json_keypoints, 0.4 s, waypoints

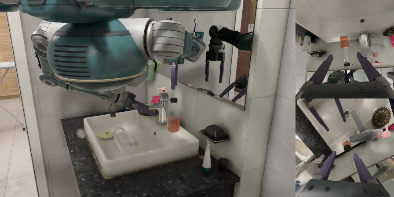R 442 -102 310, 0 -1 -100, 99 14 0, 56. L 374 -8 197, 56 -67 -48, 77 64 0, 80. Camera -636 -404 612, 88 35 -31, 37 -93 -1
{"right": {"points": [442.2, -101.3, 429.8, 404.5, -107.4, 309.9, 479.7, -96.6, 309.8]}, "left": {"points": [306.1, 72.2, 255.1, 411.8, 23.9, 196.9, 335.2, -40.4, 197.0]}}

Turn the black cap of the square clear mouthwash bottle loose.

{"right": {"points": [442.3, -101.4, 399.6, 404.5, -107.5, 279.7, 479.7, -96.7, 279.5]}, "left": {"points": [306.1, 72.0, 225.0, 411.9, 24.1, 166.8, 335.5, -40.4, 166.7]}}
